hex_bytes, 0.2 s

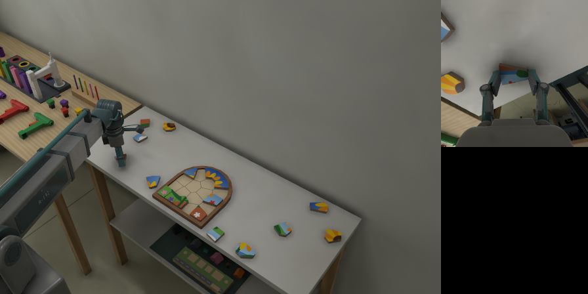R -403 1097 1188, 0 100 0, 30 0 -95, 54. Base. Camera 1116, -1 66 75, 100 2 0

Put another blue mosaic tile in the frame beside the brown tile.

8028007F38008008007BA800800800
